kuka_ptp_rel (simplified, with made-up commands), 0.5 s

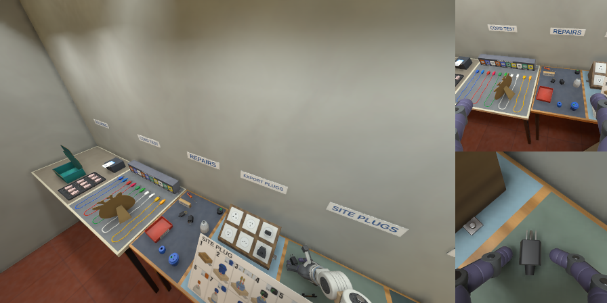R joints -8 0 21 76 -20 -33 82, 371 -343 19, 58 4 -81, 7 -100 0, 41, tips 0 -29 145, 0 28 147. L joints 94 131 -68 116 -56 38 166, 263 535 554, 80 -33 -50, -38 -92 0, 126, tips 0 75 146, 0 -74 147. Torso joints 614. Base. Camera 100 -7 805, 84 -9 -54, -11 -99 0

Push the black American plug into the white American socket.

R: PTP_REL {A1 -1.16, A2 0.07, A3 0.99, A4 -3.86, A5 -1.24, A6 10.43, A7 -1.52}
R: GRIP(37.5)
R: SET_thumb({thumb_x 0.0, thumb_y 3.6, thumb_z 1.0})
R: SET_index({index_x 0.0, index_y -2.8, index_z 0.1})
